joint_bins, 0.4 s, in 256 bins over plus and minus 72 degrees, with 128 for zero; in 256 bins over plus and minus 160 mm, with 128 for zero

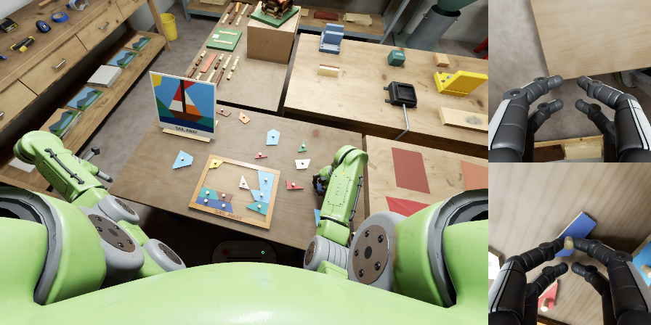R joints 24 -37 67 67 139 120 -81, 373 -329 28, 0 0 -100, -96 -27 0, 9, tips 18 -13 146, 18 12 146, -18 9 144, -18 -10 144. L joints 52 -8 76 31 43 -124 56, 362 554 109, 0 0 -100, -43 -90 0, 17, tips 18 17 146, 18 -16 146, -18 -16 146, -18 16 146. Torso joints 814. Base. Head 0 62. Camera 96 2 781, 47 0 -88, 0 -100 0

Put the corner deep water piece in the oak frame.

128 128 129 128 127 129 127 0 128 128 128 128 127 128 128 128 128 128 128 128 128 128 128 128 128 128 128 35 128 128 128 128 128 128 128 128 128 128 128 128 128 128 128 128 128 128
